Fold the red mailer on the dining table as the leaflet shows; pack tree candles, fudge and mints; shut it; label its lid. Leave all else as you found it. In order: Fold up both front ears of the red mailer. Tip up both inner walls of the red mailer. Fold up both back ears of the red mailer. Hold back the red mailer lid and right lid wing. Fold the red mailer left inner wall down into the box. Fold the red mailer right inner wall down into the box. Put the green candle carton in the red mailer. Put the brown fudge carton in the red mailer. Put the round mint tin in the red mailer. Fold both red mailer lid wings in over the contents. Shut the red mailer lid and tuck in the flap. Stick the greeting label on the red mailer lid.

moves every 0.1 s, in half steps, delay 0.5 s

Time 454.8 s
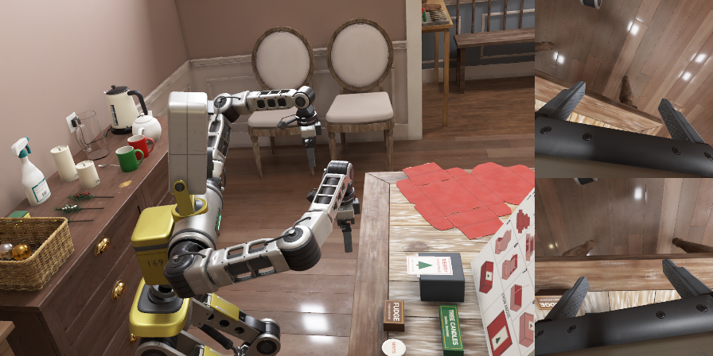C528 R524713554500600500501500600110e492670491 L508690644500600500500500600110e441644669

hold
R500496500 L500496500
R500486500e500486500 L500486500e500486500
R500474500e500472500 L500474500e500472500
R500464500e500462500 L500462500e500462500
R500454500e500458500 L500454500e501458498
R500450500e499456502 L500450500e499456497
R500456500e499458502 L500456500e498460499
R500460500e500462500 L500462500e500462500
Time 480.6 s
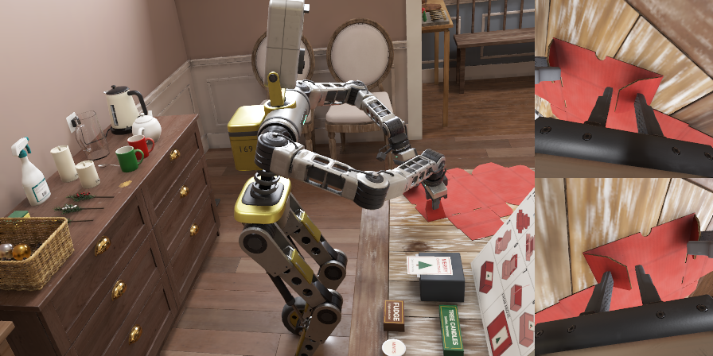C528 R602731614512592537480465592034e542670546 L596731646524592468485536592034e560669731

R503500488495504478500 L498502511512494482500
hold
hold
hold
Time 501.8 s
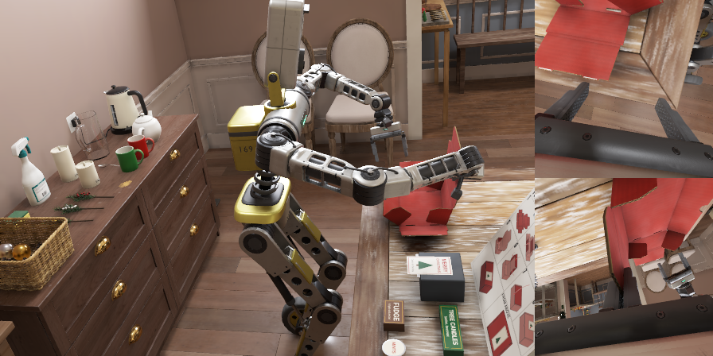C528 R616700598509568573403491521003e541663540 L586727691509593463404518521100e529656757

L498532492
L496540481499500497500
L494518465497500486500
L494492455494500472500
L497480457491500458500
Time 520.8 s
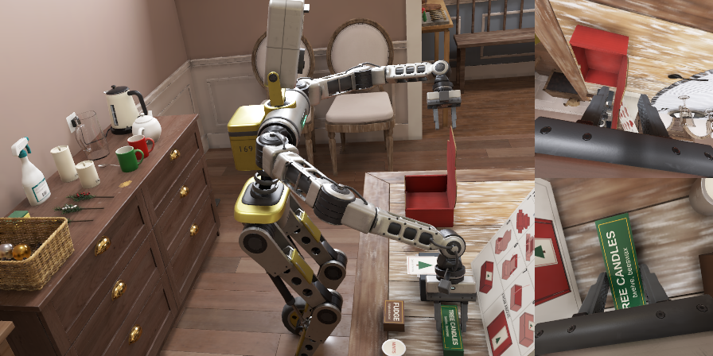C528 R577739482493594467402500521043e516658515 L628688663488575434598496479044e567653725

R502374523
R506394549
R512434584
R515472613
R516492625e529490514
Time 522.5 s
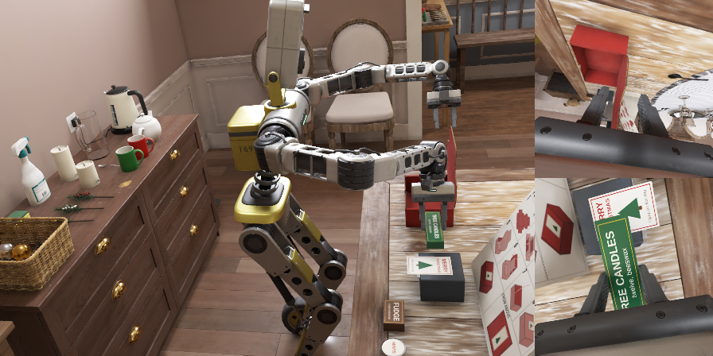C528 R585711549493594467402501521044e531644526 L628688663488575434598496478044e567652725

R518500626
R518500626
R515504622
R513528604
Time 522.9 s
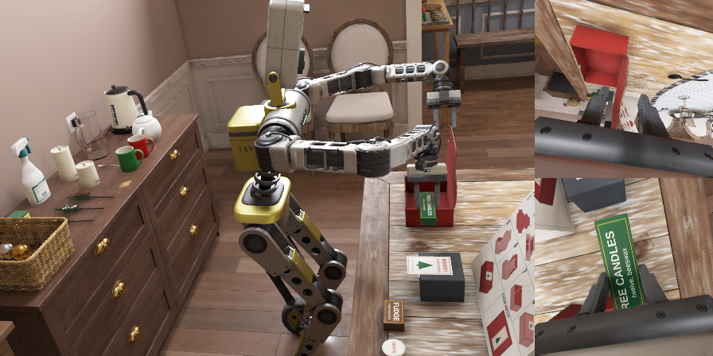C528 R589711581493594466402500522044e545646543 L628688663488575434598496479044e567652725

R511550579
R506538542
R503512514
hold
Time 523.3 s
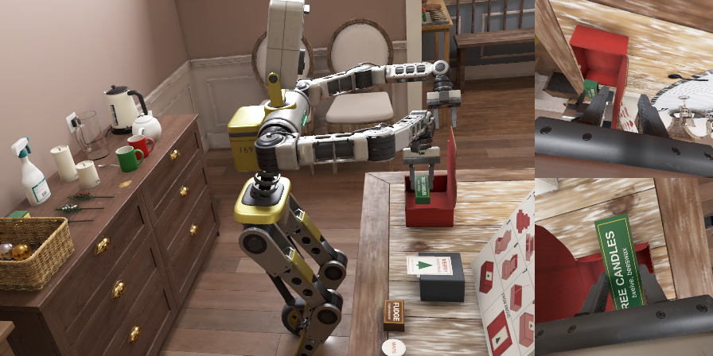C528 R592711609493594467402500522044e553648567 L628688663488575434598496479044e567652725

hold
hold
hold
R499500497
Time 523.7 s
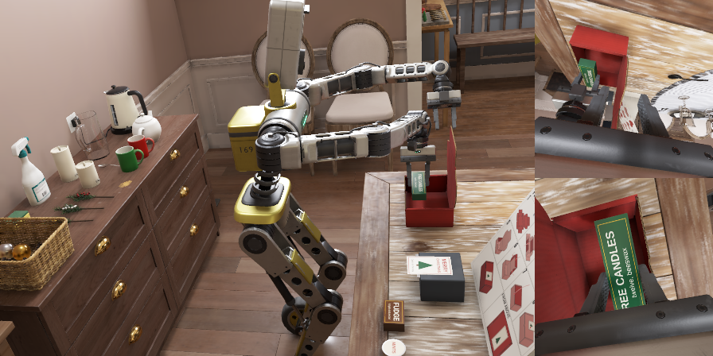C528 R594719624493594467402500522044e554654586 L628688663488575434598496479044e567652725

hold
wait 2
R500548500e498520513
R500594500e493546522
R500592500e492550523
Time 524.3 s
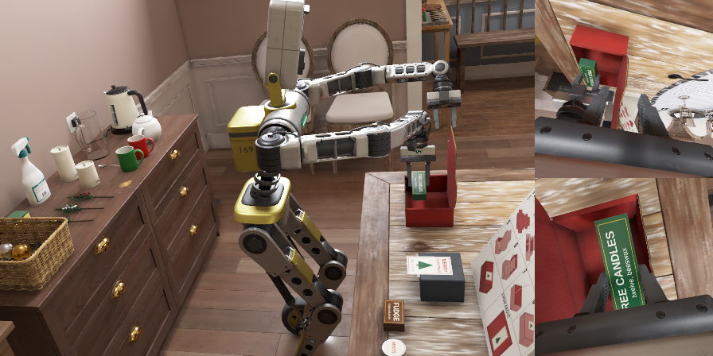C528 R594719623493594467402501522044e554654586 L628688663488574434598496479044e567652725

R500564500500500500510
R500532500500500500507
hold
hold
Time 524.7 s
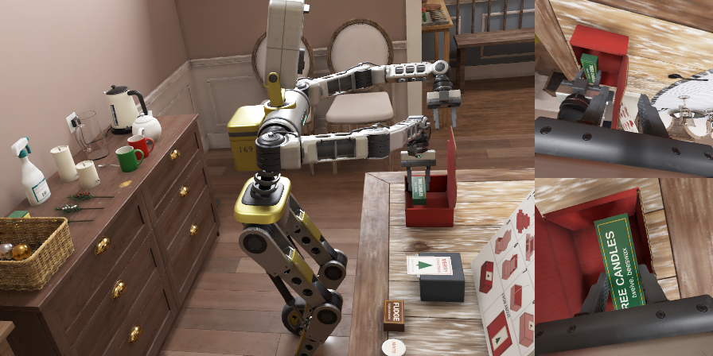C528 R594723623493594467402500522044e553656587 L628688663488575434598496479044e567652725

hold
hold
R500442500
R499386494501502498540
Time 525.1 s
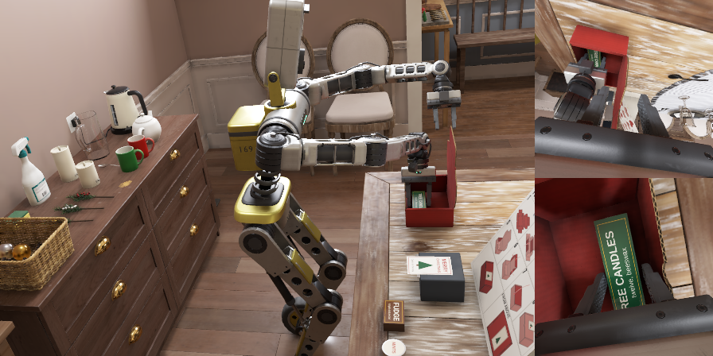C528 R594738623493594466402500522051e551665591 L628688663488575434598496479044e567652725

R488380471503510495540e514428428
R476406439505520492540e504434395
R464446405509532487520
R453482383511540483500
R449500373513544484500
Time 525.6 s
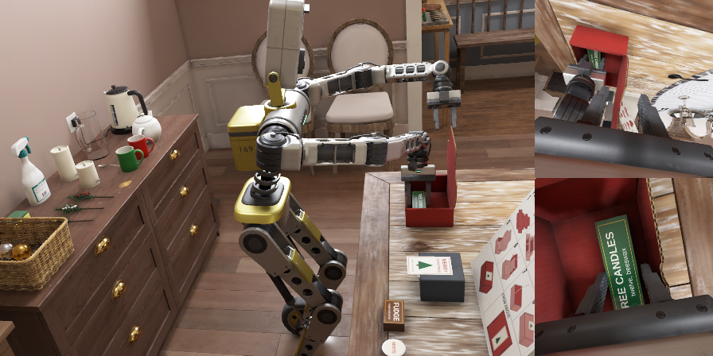C528 R594733623493594466402500522051e552662589 L628688663488574434598496479044e567652725

R448502372513546484500
R448502372512546482500e414496362
R448502372512544482500e398494378
R449500373511542483500
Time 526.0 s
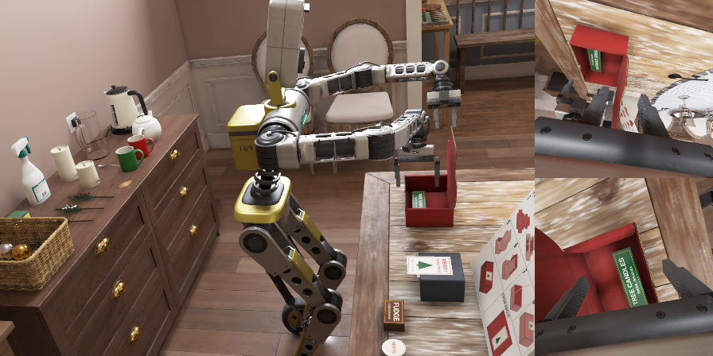C528 R589713611496596472407506535110e553649567 L628688663488574434598496478044e567652725

R449500373511542483500
R449500373512544482500
R449500373512544482500
R449500373511544483500
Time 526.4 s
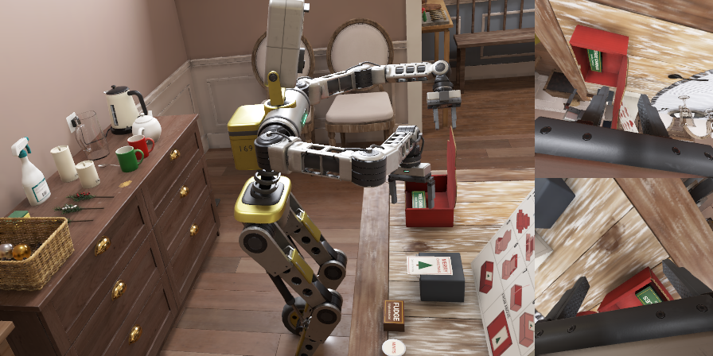C528 R578713583502598482425513565110e538648533 L628688663488574434598496479044e567652725

R449500373511544483500
R451500374512544482500
R449502373510544481500
R449502373509542482500
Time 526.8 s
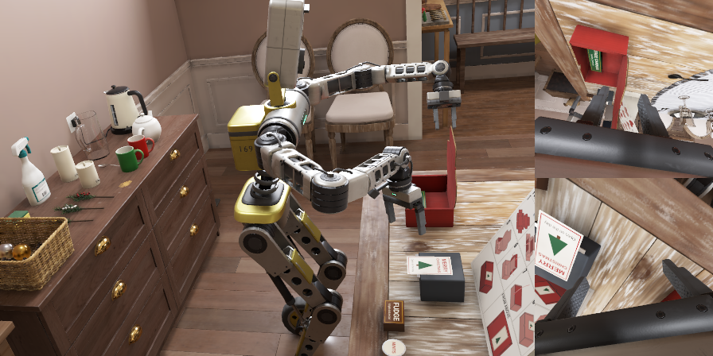C528 R567713555511599489453515587110e509649511 L628688663488574434598496479044e567652725

R452510380511540483500e411498518
R464550409509532487500e449504512
R476582441505522492500
R488560471
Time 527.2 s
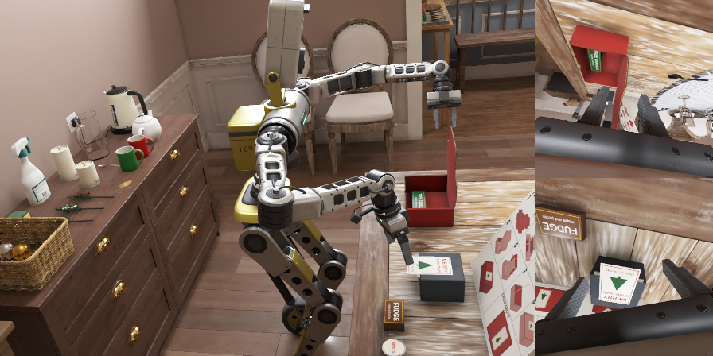C528 R556713527522597494487510599110e477650505 L628688663488574434598496479044e567652725

hold
R499500502498500499500
R501500503
hold
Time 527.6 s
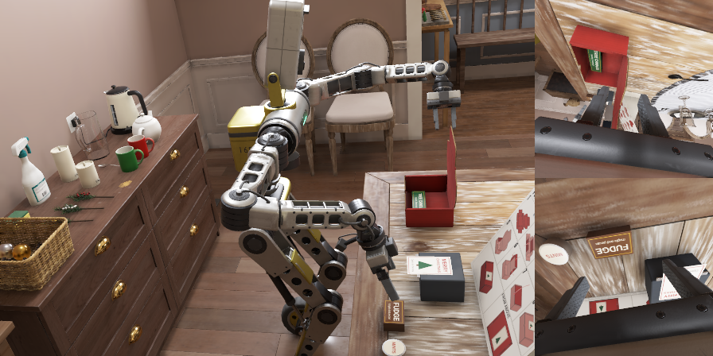C528 R546718502532594493516501599110e459649508 L628688663488574434598496479044e567653725

hold
hold
hold
R502500501
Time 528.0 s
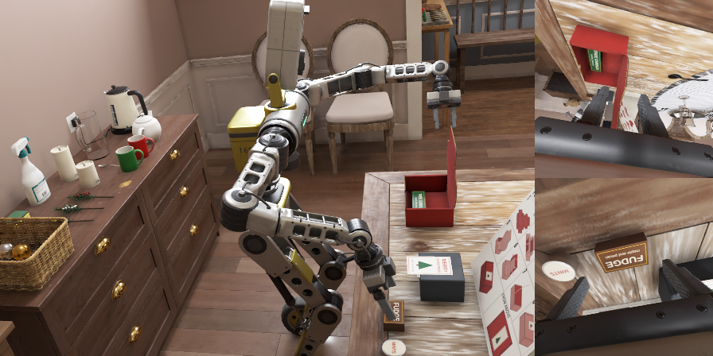C528 R545725498534594492521500598110e459649508 L628688663488574434598496479044e567653725

hold
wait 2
R500524500
R502550501
R502562501
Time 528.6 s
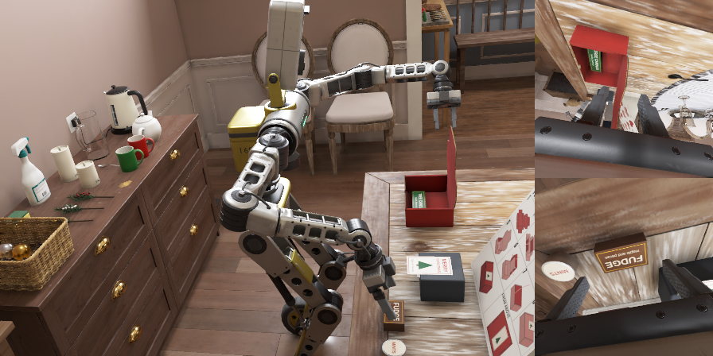C528 R545725498534594492521500598110e459649508 L628688663488575434598496479044e567653725

R502556501
R502532501
R500510500
hold
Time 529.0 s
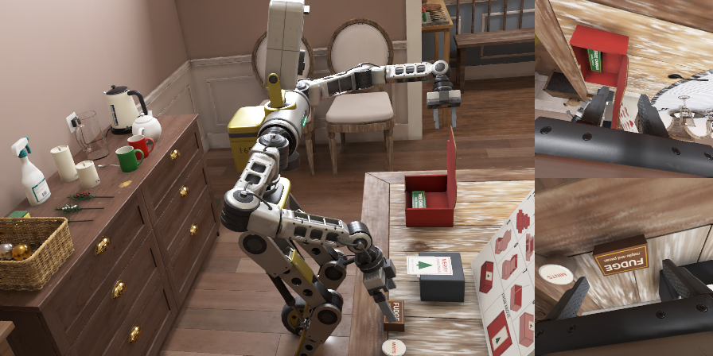C528 R545729498534594492521500598110e459650508 L628688663488574434598496479044e567653725

R500500500500500500471
hold
hold
hold
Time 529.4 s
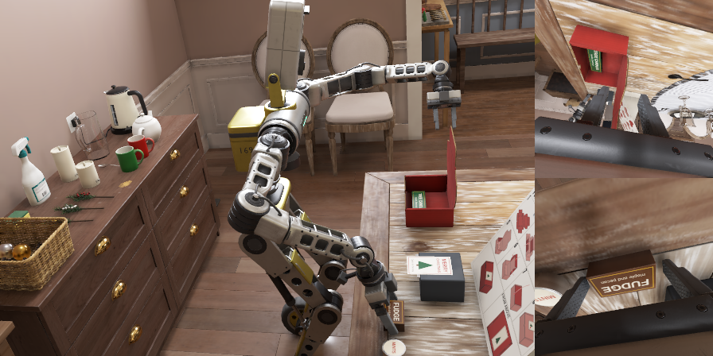C528 R546738499534594492521500598110e464651507 L628688663488575434598496479044e567653725

hold
hold
R500444500
R502390504
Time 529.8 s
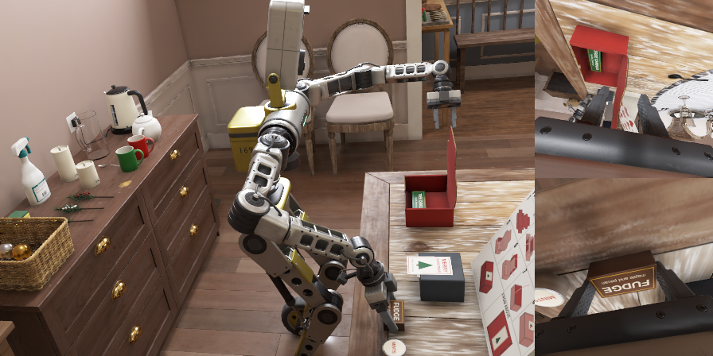C528 R546739499534594492521500598084e464651507 L628688663488575434598496479044e567653725

R511374524500500500500
R521394548
R538434577
R551472605
R556492618
R556498618
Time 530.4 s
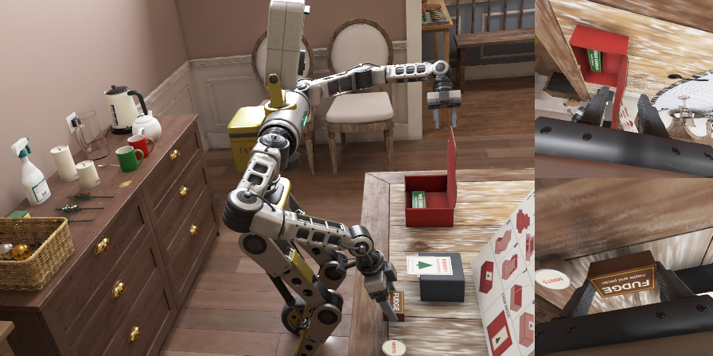C528 R546727499534594492521500598084e460649508 L628688663488575434598496479044e567653725

R554500619e607512494
R554500619e615510504
R555500617e623512516
R555500617e627512529
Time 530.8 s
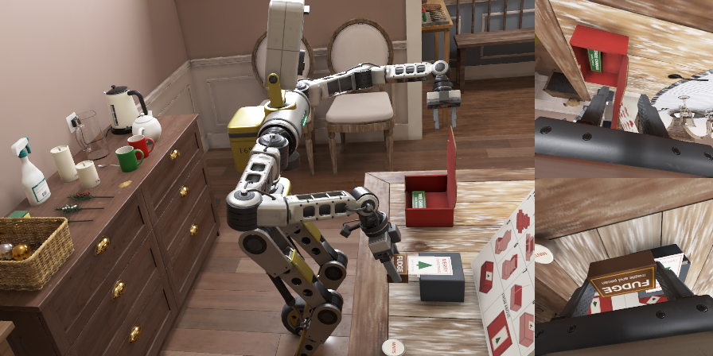C528 R552711512534594492521501598084e464650506 L628688663488575434598496479044e567653725

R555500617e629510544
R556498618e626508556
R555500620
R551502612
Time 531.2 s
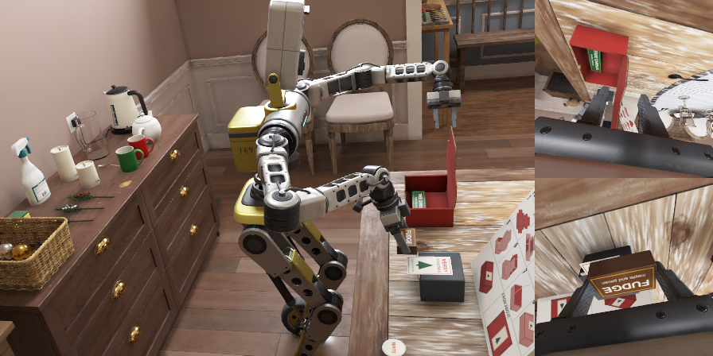C528 R564711539533594492521501598084e488652505 L628688663488575434598496479044e567653725

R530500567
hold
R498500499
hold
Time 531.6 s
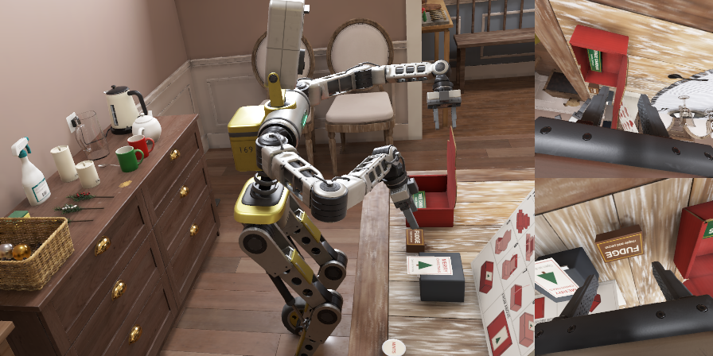C528 R577711568533594492521501598081e516655515 L628688663488575434598496479044e567652725

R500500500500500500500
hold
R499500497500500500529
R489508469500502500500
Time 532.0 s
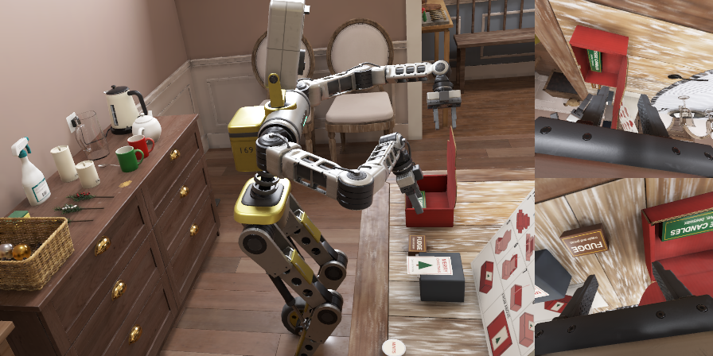C528 R584711584533594492521501598081e530656525 L628688663488574434598496479044e567653725

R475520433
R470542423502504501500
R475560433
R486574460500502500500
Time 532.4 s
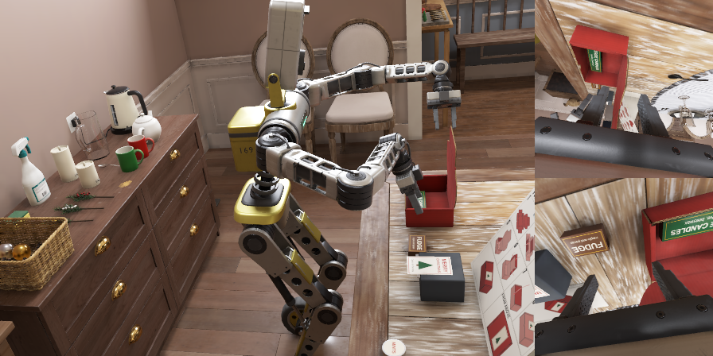C528 R584711583534594492521501598081e530656525 L628688663488575434598496479044e567653725

R494584484e492530502
R498580499e504526508
R499566502
R500540500
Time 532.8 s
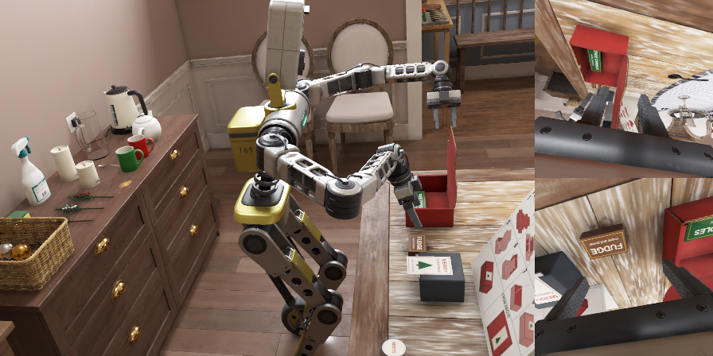C528 R580716572533594492523500597110e520658518 L628688663488575434598496479044e567653725

R500514500
hold
R500500500500500500471
hold
